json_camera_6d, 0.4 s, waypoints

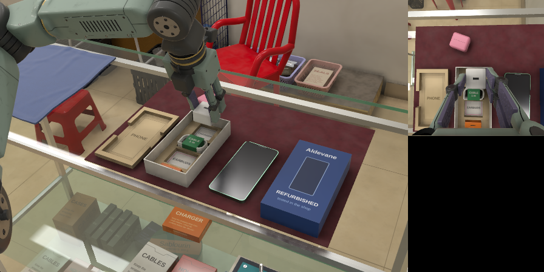R 3 -60 895, 20 54 82, 87 28 -40, 41. Camera 1498, -6 -78 -62
{"arm": {"position": [0.003, -0.060, 0.895], "rotation": [0.445, -0.793, 0.415, 0.873, 0.282, -0.398], "gripper": 0.041}}

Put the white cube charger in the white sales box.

{"arm": {"position": [-0.005, -0.060, 0.897], "rotation": [0.460, -0.783, 0.418, 0.867, 0.295, -0.402], "gripper": 0.032}}
